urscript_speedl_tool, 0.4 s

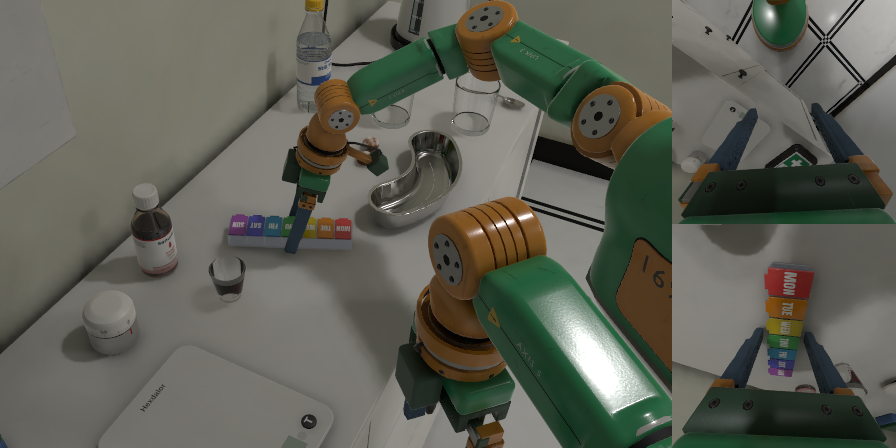R -43 677 756, -25 97 6, -4 5 -100, 60. L 97 502 292, 0 100 0, 32 0 -95, 80. Camera 699, 2 66 75, 100 -3 0

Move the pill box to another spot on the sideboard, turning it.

speedl(in_tool([-0.001, 0.000, -0.004, 0.00, 0.00, 0.00]), a=5) # right
rq_move(121) # right
speedl(in_tool([0.000, 0.000, 0.000, 0.00, 0.00, 0.00]), a=5) # left
rq_move(0) # left
